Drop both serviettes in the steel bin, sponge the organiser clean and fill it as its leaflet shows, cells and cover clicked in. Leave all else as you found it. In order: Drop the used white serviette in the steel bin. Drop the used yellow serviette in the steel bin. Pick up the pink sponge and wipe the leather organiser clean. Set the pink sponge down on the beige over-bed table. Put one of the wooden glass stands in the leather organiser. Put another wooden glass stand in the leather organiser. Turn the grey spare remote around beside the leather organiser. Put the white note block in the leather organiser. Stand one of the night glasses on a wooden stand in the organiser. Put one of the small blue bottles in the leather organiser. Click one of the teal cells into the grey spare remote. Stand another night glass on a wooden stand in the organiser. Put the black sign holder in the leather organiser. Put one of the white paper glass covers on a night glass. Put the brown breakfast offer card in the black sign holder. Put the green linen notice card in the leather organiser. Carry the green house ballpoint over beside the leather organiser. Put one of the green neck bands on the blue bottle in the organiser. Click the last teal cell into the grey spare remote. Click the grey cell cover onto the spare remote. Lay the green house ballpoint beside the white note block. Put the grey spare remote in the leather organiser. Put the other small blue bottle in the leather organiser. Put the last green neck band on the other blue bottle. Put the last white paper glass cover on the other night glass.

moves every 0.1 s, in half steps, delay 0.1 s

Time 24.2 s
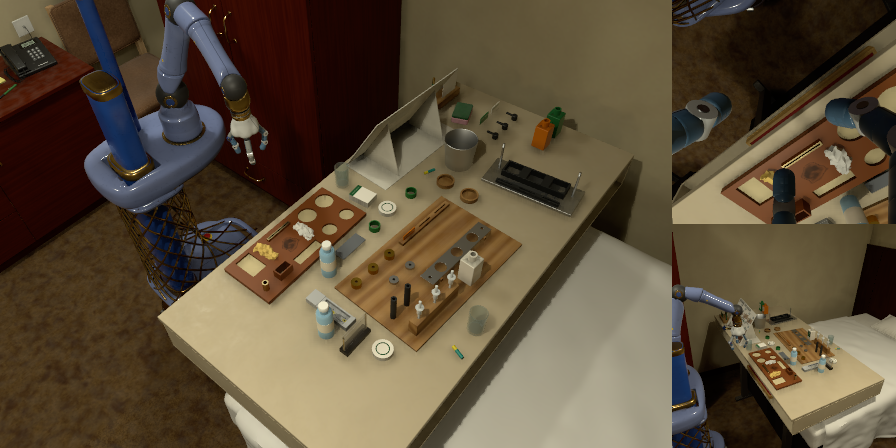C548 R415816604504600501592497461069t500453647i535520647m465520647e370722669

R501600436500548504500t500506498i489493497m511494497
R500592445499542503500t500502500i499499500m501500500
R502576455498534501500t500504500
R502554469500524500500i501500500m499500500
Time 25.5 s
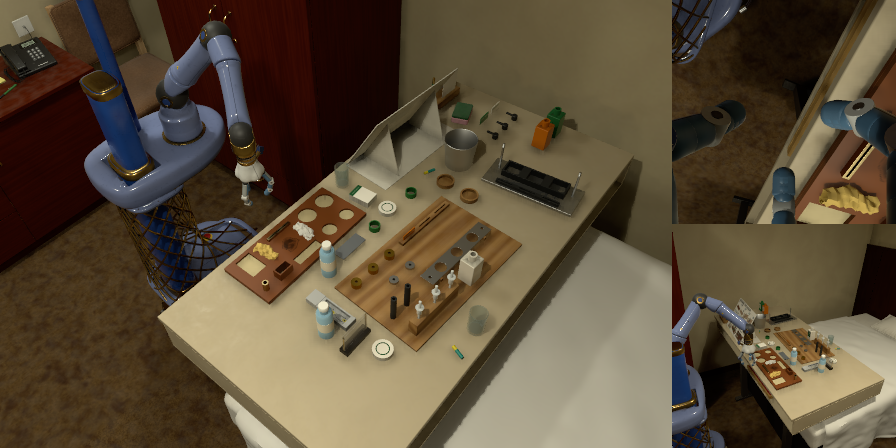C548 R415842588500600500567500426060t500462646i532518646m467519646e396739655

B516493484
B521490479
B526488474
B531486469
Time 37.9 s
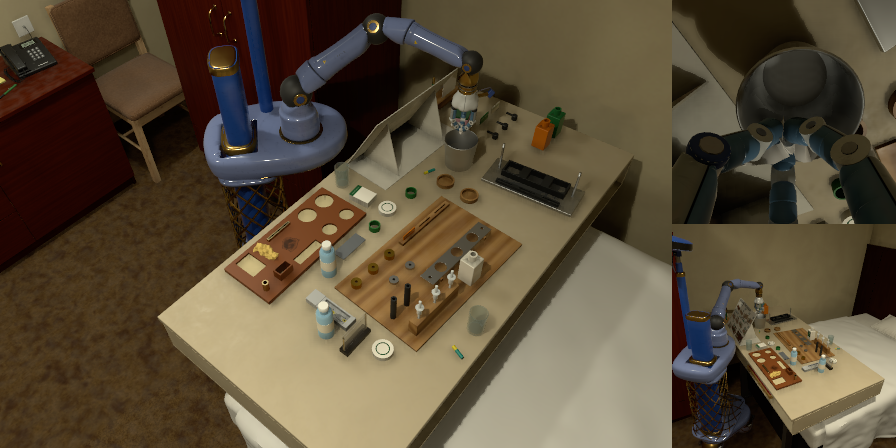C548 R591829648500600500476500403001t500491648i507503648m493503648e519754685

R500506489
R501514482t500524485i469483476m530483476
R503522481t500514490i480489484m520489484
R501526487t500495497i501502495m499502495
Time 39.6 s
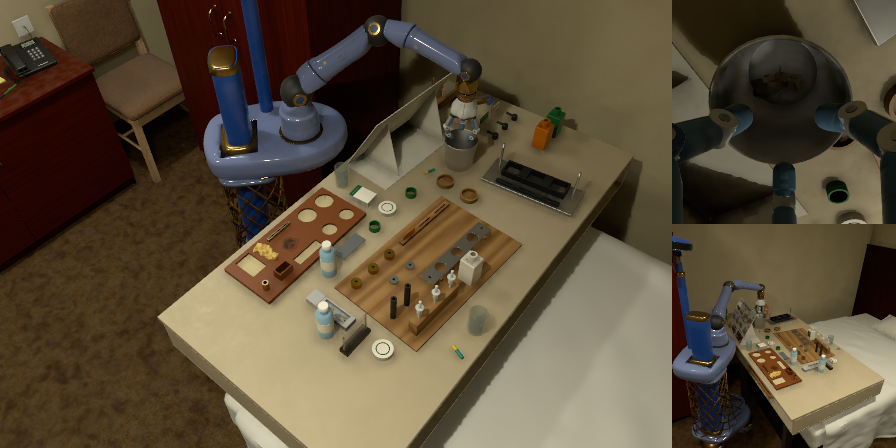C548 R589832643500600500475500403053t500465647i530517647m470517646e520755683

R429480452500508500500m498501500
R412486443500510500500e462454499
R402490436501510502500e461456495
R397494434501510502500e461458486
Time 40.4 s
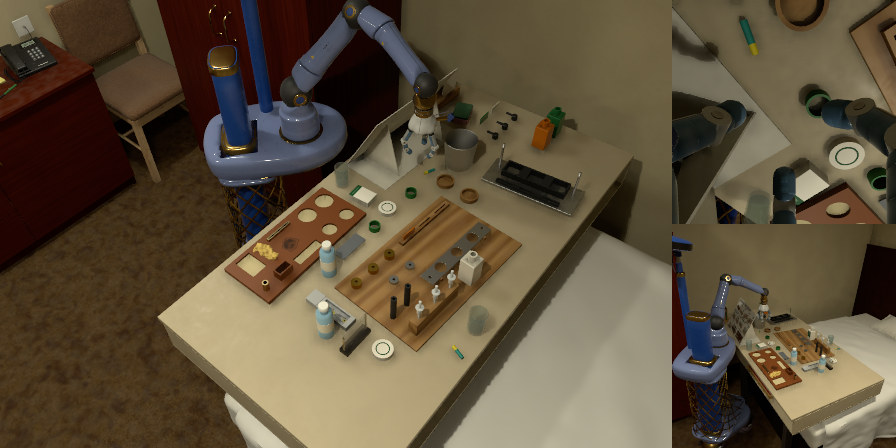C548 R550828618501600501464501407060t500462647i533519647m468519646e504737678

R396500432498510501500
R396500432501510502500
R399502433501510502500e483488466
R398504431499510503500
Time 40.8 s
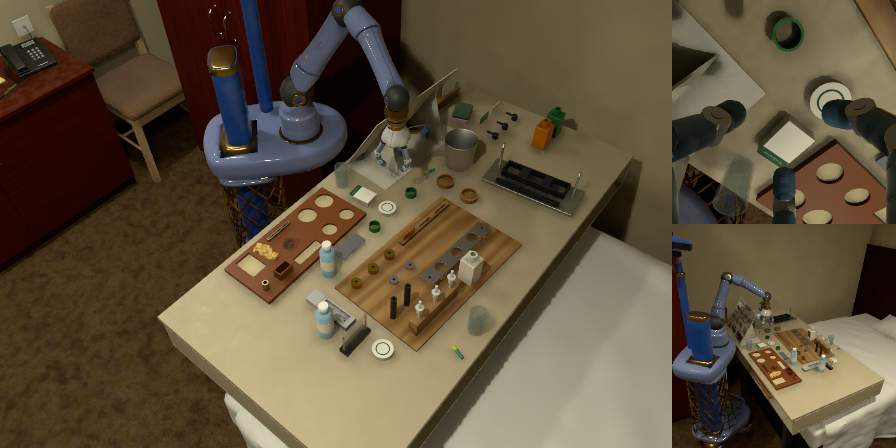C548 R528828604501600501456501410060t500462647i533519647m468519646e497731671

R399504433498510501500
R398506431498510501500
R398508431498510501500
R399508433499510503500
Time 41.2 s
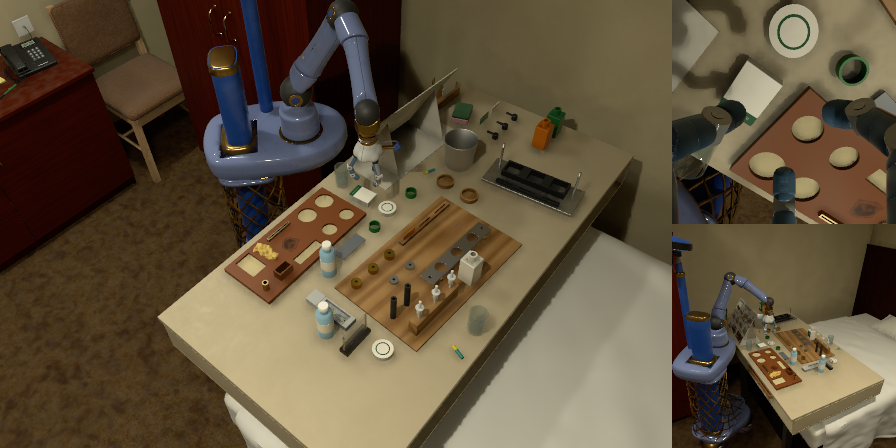C548 R506829590501600500450501413060t500462647i533519647m468519646e493729662

R399510433501510502500
R398512431500510500500
R398512431498510501500
R397514434498510501500
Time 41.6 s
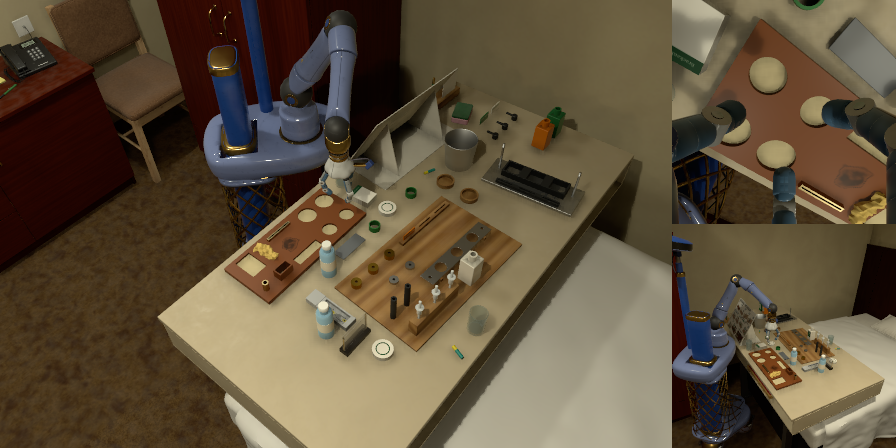C548 R484832576501600501444501417060t500462647i533519647m468519646e491730649

R400514435498510501500e491526425
R399516433498508501500
R399518433498510501500
R399518433498510501500
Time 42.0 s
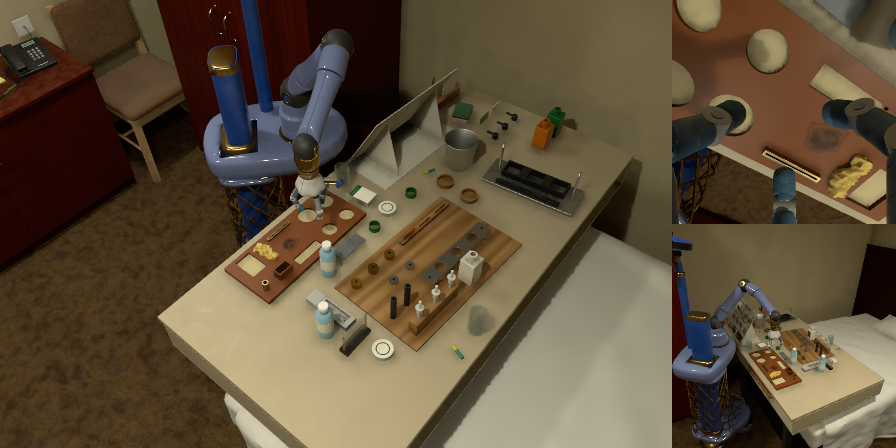C548 R462835562501600501438501421060t500462647i533519647m468519646e488736632

R400518435498510501500
R401520434498510501500
R402522436498510501500
R412520443498508501500
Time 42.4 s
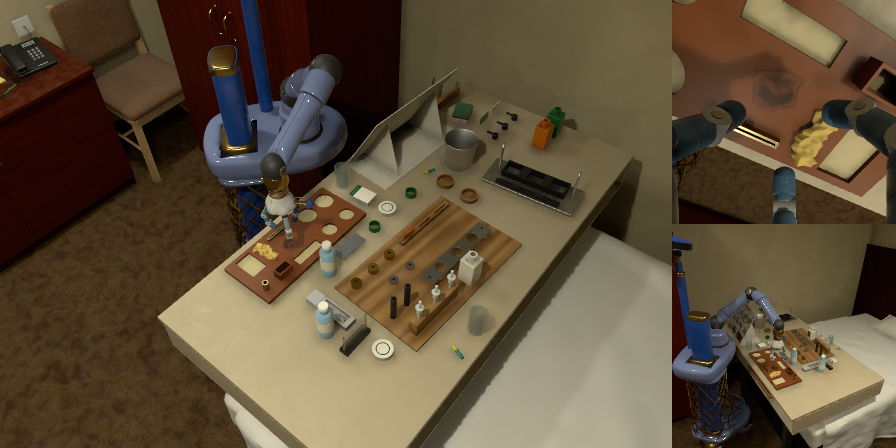C548 R440839548500600502432501426060t500462647i533519647m468519646e480745614

R426518451496506500500
R448512466496504500500
R468508477498504501500
R485504487
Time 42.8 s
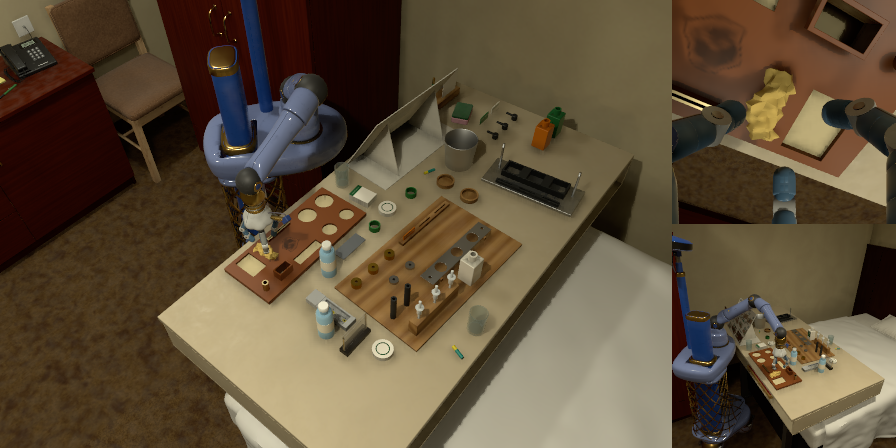C548 R425843539501600501429501429060t500462647i533519647m468519646e469753603

hold
hold
R501498502
hold
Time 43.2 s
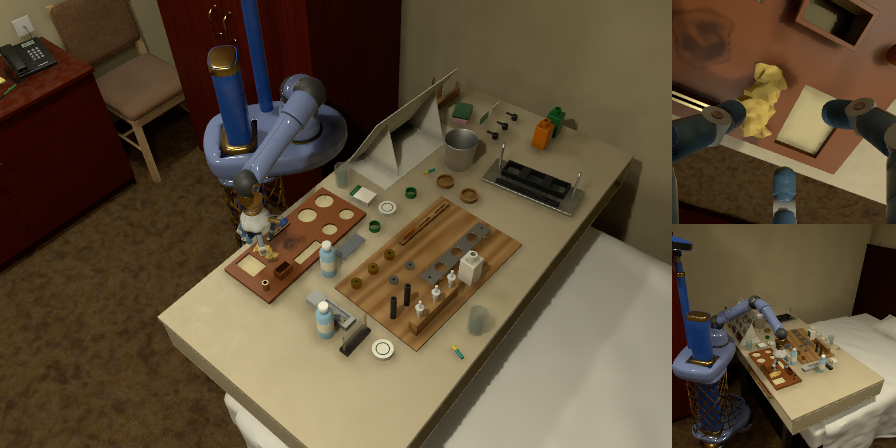C548 R424843538500600501429501430060t500462647i533519647m468519646e468755601

hold
R499502507500494500500
R493508514498488501500e504496505
R491518519498484501500
R490530522500482500500
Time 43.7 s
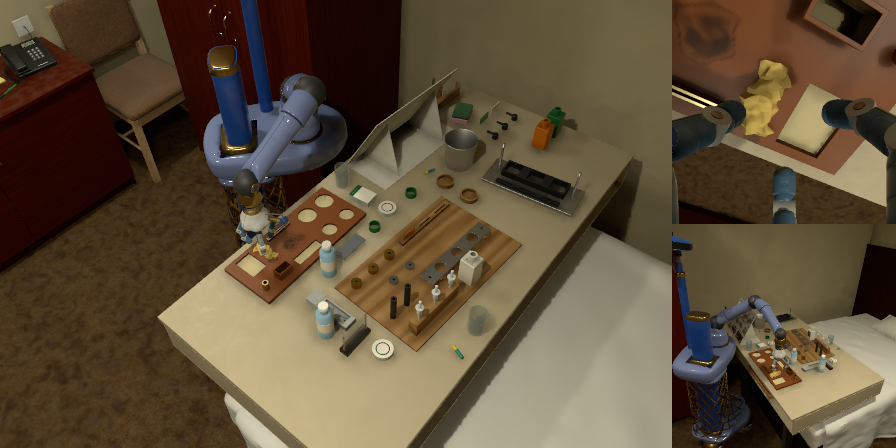C548 R423844539500600500432500427060t500462647i533519647m468519646e468754602

R492544517500486500500
R496552511500492500500
R500550504
R499542503
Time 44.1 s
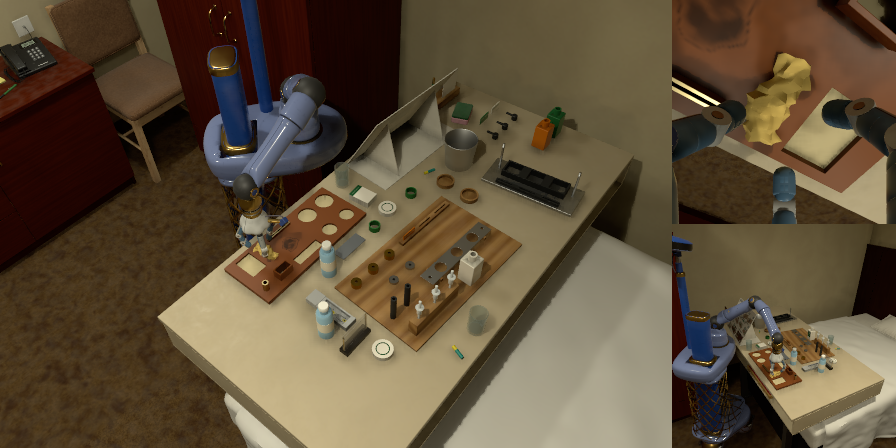C548 R422853543500600500440500420060t500462647i533519647m468519646e467755601

R498528501
R500514500
hold
hold
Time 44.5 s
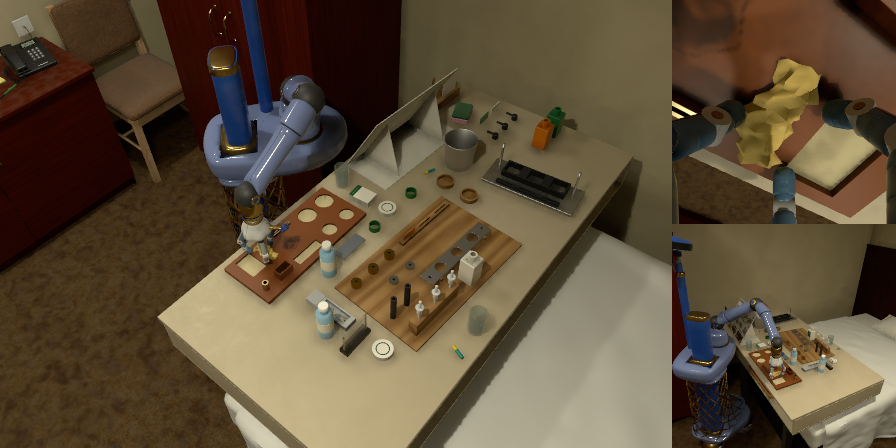C548 R422859543500600500440500420060t500462647i533519647m468519646e467758599

hold
Rt500505500i495497500m504497500
hold
Rt500505500
Rt500505500i495497500m504498500
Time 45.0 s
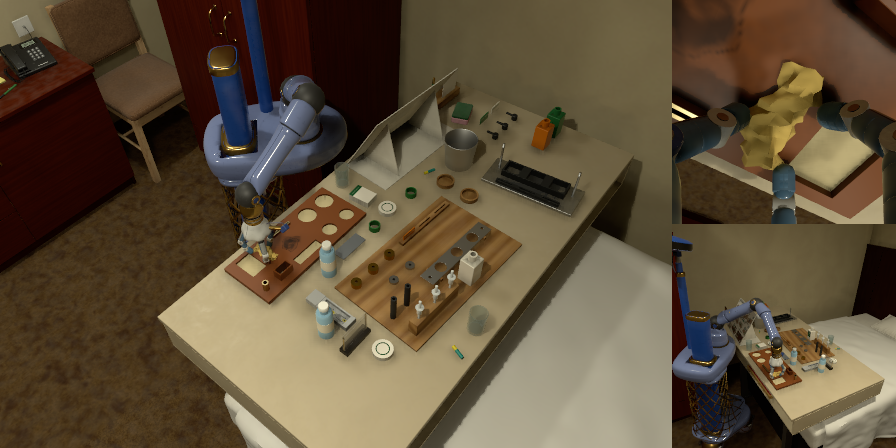C548 R422859543500600500440500420051t500466647i529517647m471517646e467758599

Rt500505500i495497500m504498500
Rt500505500i495497500m504498500
Rt500505500i495497500m504498500
Rt500505500i495497500m504498500
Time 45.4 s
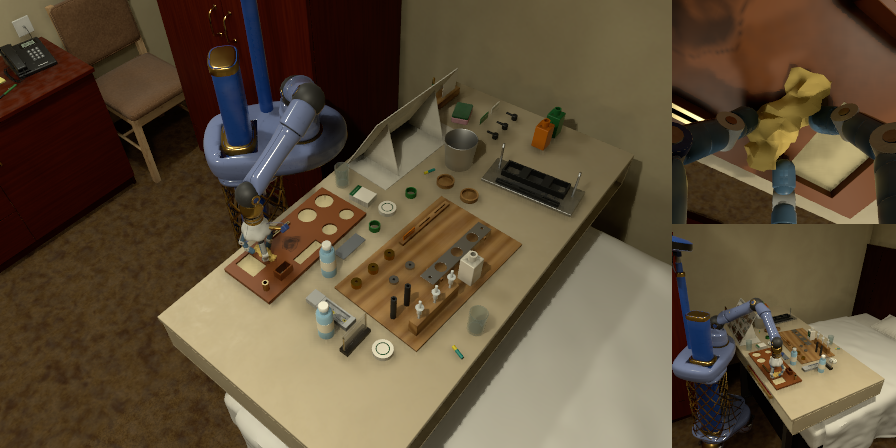C548 R422859543500600500440500420040t500472646i524514647m475515646e467758599

Rt500505500i495497500m504498500
Rt500505500i495497500m504498500
Rt500505500i495497500m504498500
Rt500505500i495497500m504498500
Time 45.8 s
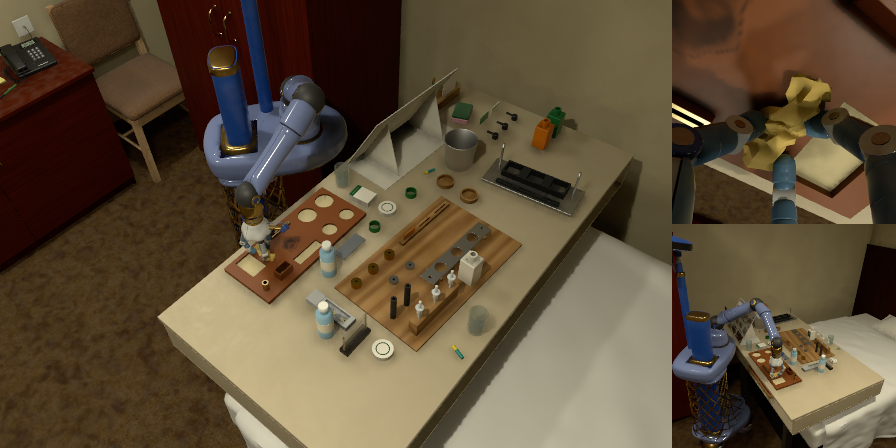C548 R422859543500600500440500420029t500478646i518510647m479512646e467758599

Rt500505500i495497500m504497500
Rt500505500i495497500m504497500
Rt500505500i495497499m504497500
Rt500505500i495497499m504498500
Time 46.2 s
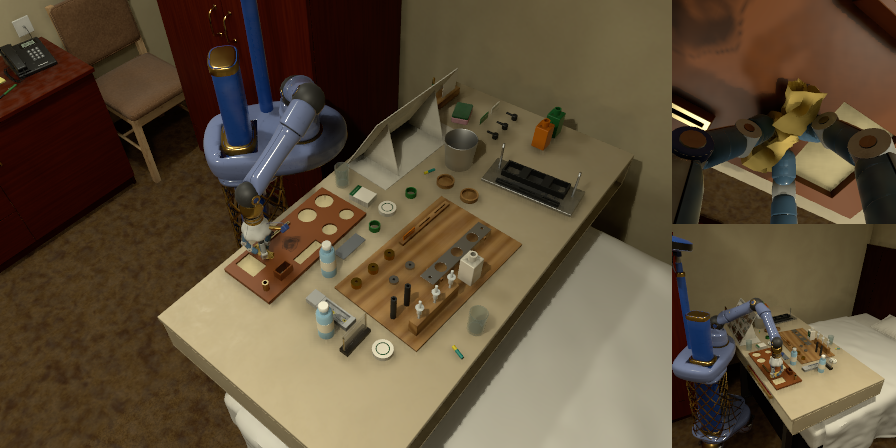C548 R422859543500600500440500420017t500485647i513507647m484509647e467758599

Rt500505500i495497500m504498500
Rt500505500i496498500m504498500
Rt500505500i496498500m504497500
Rt500505500i495497500m505497500
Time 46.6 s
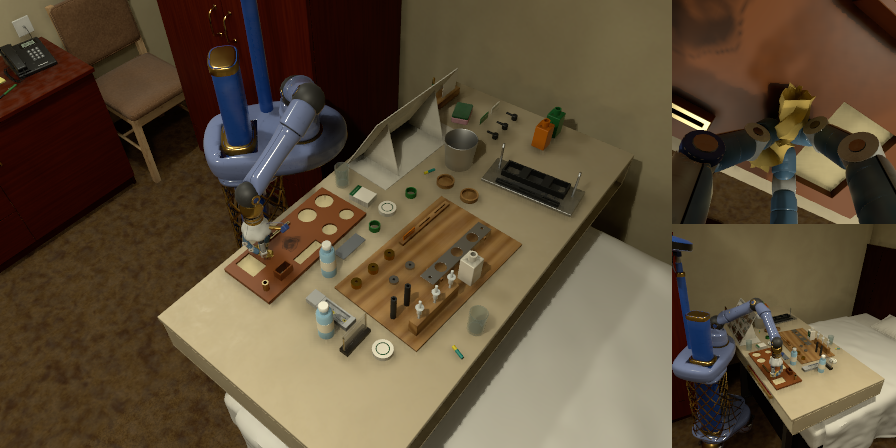C548 R422859543500600500440500420006t500490647i508505647m488507647e467758599

Rt500506500m505497500
Rt500507499i494495499m505497500
Rt500503498i497497498m505497499
R500502500m507496499
hold
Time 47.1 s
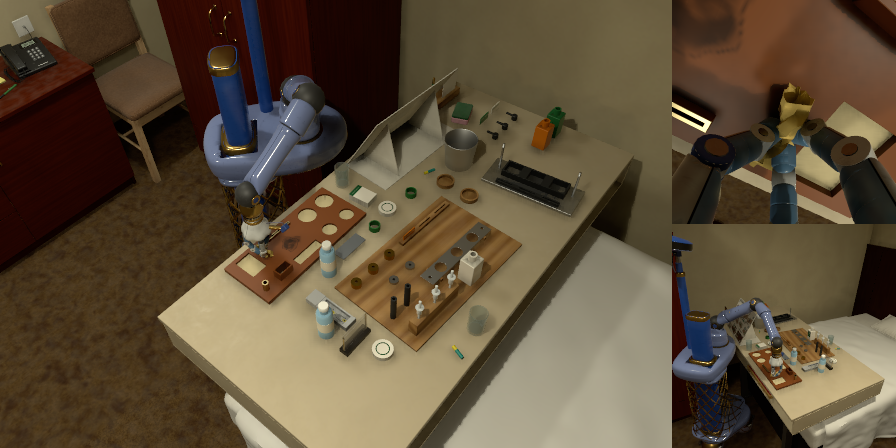C548 R422859543500600500440500420002t500491649i507505649m492505648e467758599

Rt500509496i490494495m507496496
Rt500517491i480488487m517491487
Rt500525486i471483478m526486479
Rt500526484i469482475m528484476
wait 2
R500494500
R503488501
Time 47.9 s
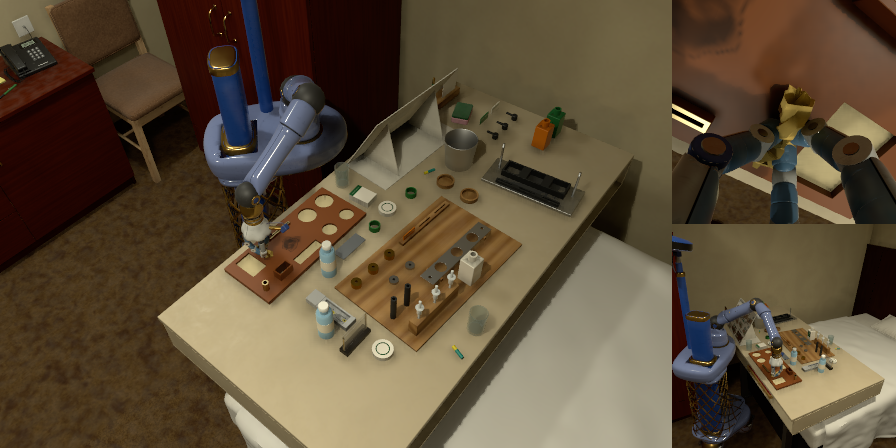C548 R422859543500600500440500420001t500492648i507505648m493504648e467758599

R511478506
R524470516500502500500
R545462528500506500500
R564462542500508500500
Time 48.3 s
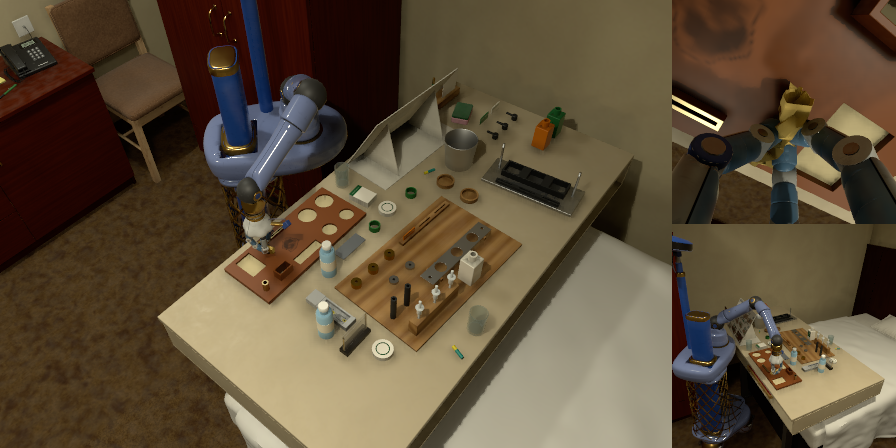C548 R424855544500600500439500421001t500492648i507505648m493504648e469755602

R584466553500508500500e561454561
R596470561502510499500e565458570
R604470564503512501500
R605472566503512501500
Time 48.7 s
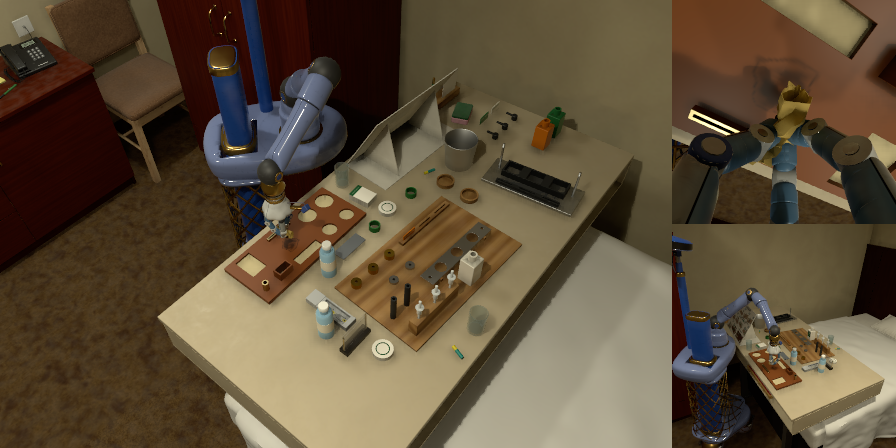C548 R441848555500600499434499425001t500492648i507505648m493504648e480745614

R602472564502512499500
R605474566502512499500
R605476566503510501500
R605476566503510501500e536480587
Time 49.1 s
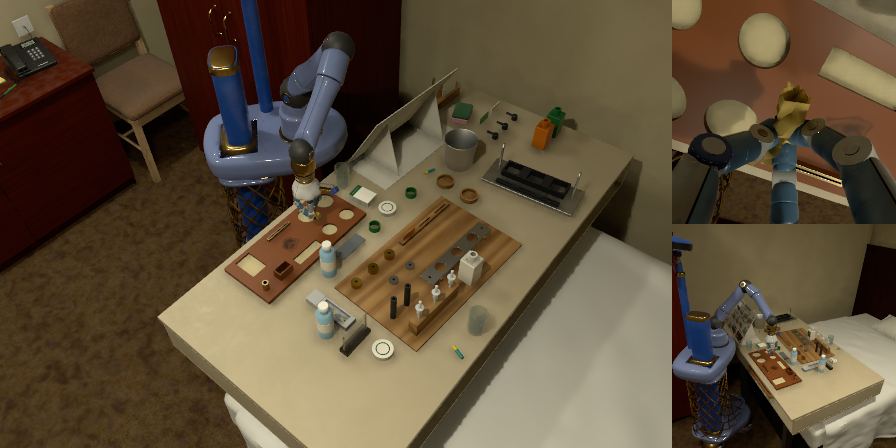C548 R463842568500600499428499431001t500492648i507505648m493504648e490736633

R605476566502512499500e530486585
R605478566502512499500
R605480566502512499500
R605482566502512499500
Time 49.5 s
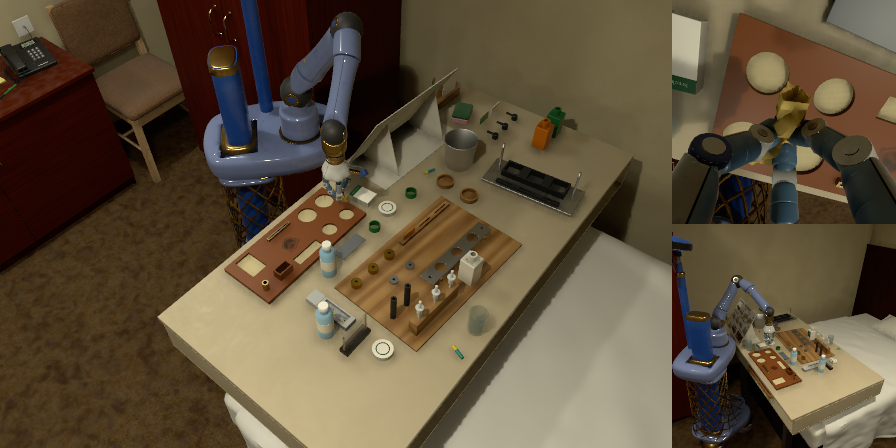C548 R486837582500600499422499437001t500492648i507505648m493504648e496733652

R602484564502510499500
R603484566502510499500
R602484564502512499500e522514565
R605486566502512499500
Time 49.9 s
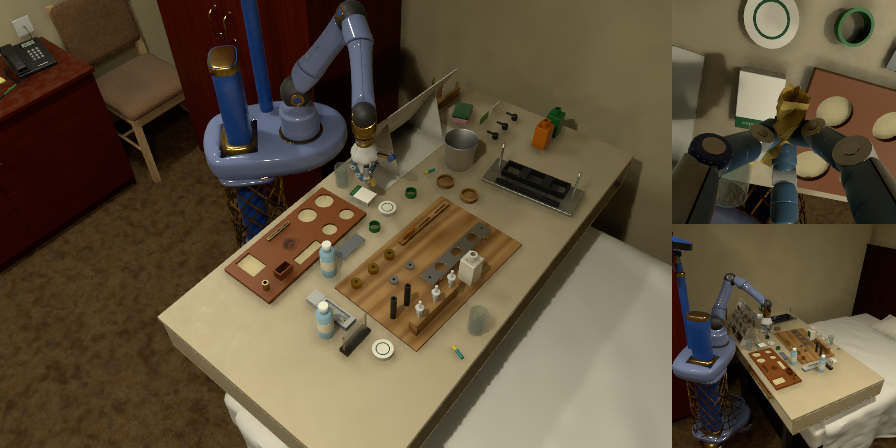C548 R508833596500600499417499444000t500492648i507505648m493504648e499732668

R605488566502512499500
R602490564502512499500
R605490566502510499500
R605492566502510499500
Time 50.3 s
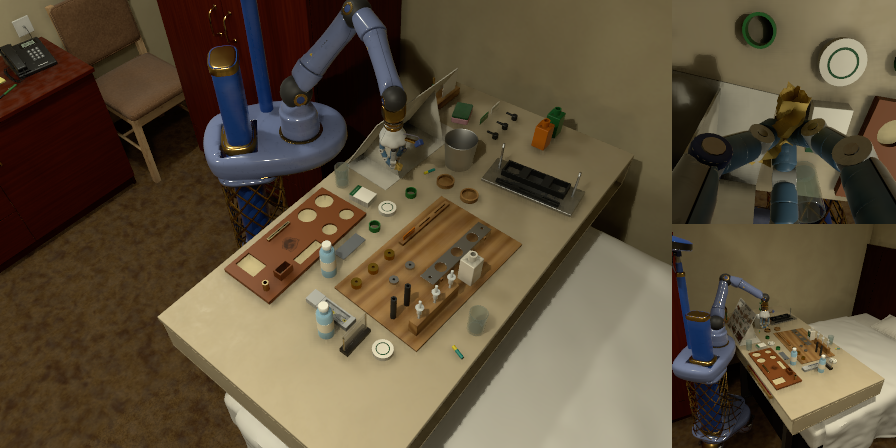C548 R531830610500600499413499451000t500492648i507505648m493504648e504737681

R604494564502512499500
R604494564502512499500e530540533
R605496566501512497500
R605496566499512498500
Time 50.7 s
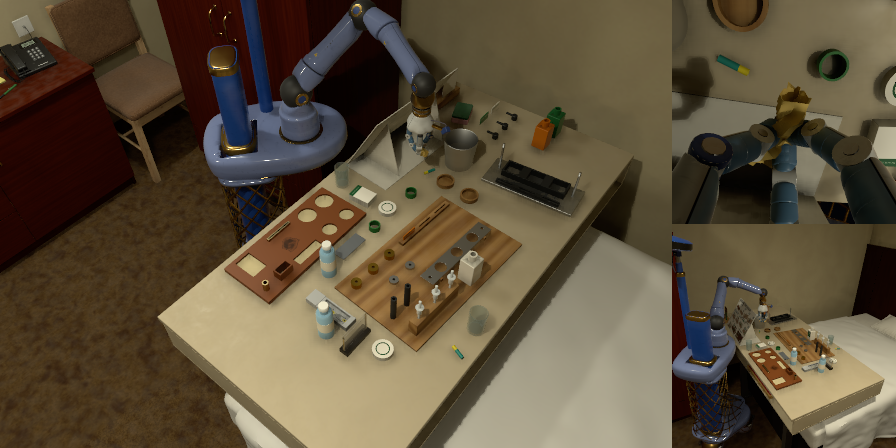C548 R554829624499600500409499459000t500492648i507505648m493504648e510744689

R604498564502512499500
R601500561502510499500
R591500554501510497500
R579500546501508497500
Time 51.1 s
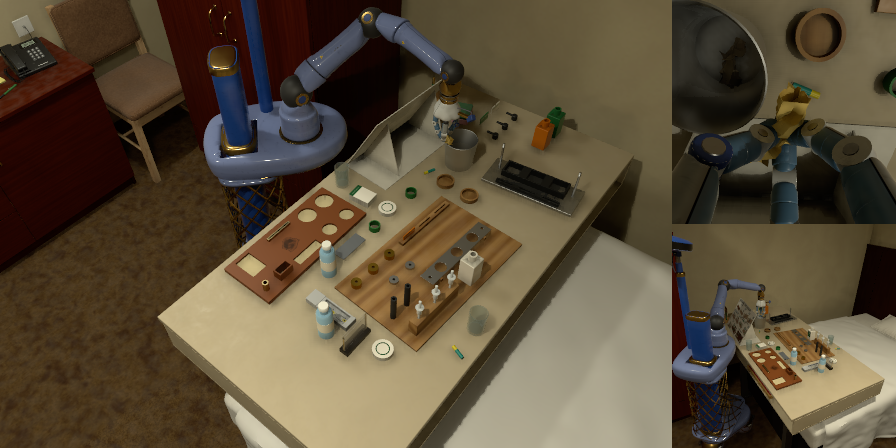C548 R577828638499600499406499467000t500492648i507505648m493504648e517754691

R558500534501506497500
R536500517501504497500
R516500506
R504500500
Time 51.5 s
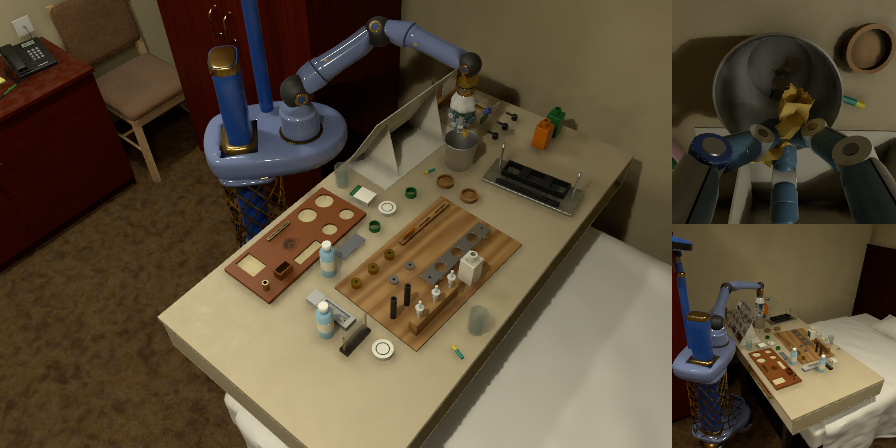C548 R590828646500600499404499471000t500492648i506505648m493504648e521760690

hold
hold
hold
hold
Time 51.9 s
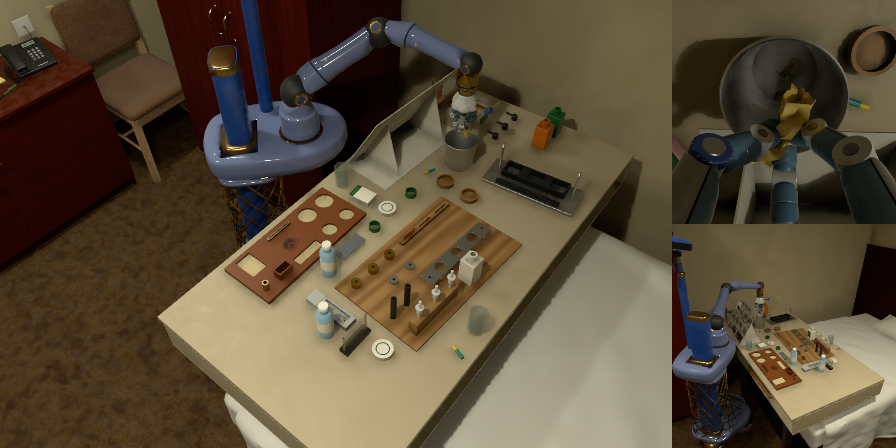C548 R590828646500600500404500471000t500492648i506505648m493504648e521760690

R499498498
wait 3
R503510497500502500500
R504520494t500524485i471482476m527484478
R504528494t500514490i481488484m517490485e512520502
